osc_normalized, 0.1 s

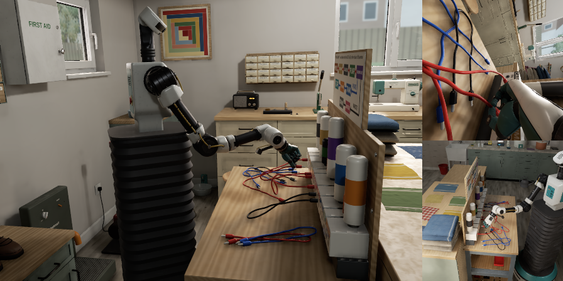R 630 -214 74, 42 -33 -84, 62 78 0, 0, tips 18 39 107, 19 52 108, 7 45 62, -10 44 56, -22 42 51. Base. Camera -276 -1624 593, 31 92 -22, 94 -33 -4

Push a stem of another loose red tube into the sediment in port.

[0.021, -0.024, 0.000, -0.002, 0.007, -0.014, 1.00, 0.000, 0.000, 0.000, 0.000, 0.000, 0.000, 0.000, 0.000, 0.000, 0.000, 0.000, 0.000, 0.000, 0.000, 0.000, 0.000, 0.000, 0.000]
